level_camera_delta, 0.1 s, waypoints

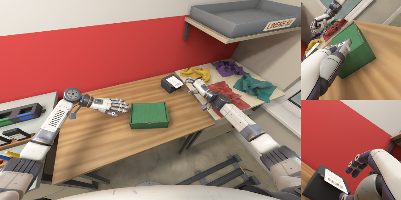R 241 525 559, -46 62 64, -36 -78 51, 39, tips 15 20 124, 24 74 126, 6 74 125, -10 40 66, -22 39 60. L -216 566 362, 27 96 1, -96 27 -8, 28, tips 56 -104 75, 26 -141 101, 5 -153 103, -18 -145 97, -40 -123 85. Base. Camera 1379, 0 76 65, 100 0 0

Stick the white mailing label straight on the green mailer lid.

R490527516513501509501t500499500i500500500m500499500r500500500l500500499 L499500501500500500501t500500500i501497496m500500500l500500500 B500500500
